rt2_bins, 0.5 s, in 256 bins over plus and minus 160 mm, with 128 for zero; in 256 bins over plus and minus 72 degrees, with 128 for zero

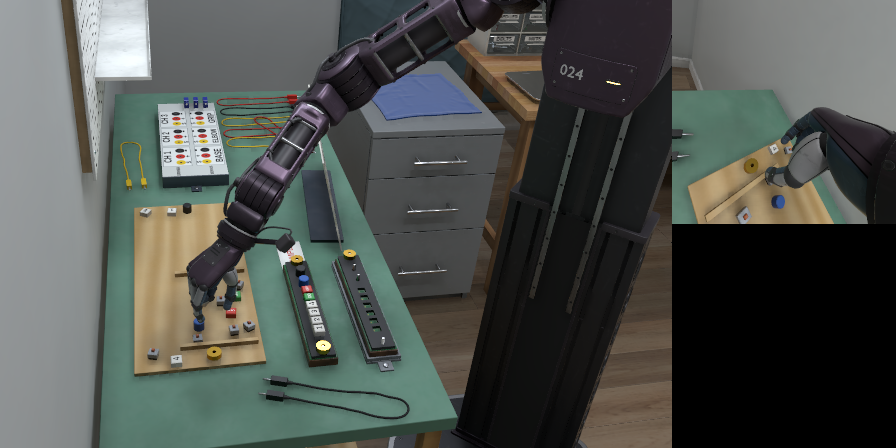R 505 -402 108, 0 0 -100, 97 -26 0, 23, tips 13 15 104, 12 64 105, 5 37 62, -8 34 55, -18 33 50. Base. Camera 1223 226 896, -73 -42 -54, -54 84 7

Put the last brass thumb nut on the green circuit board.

0 128 128 92 128 128 128 182 128 128 128 128 128 128 128 128 128 128 128 128 128 128 128 128 128 128
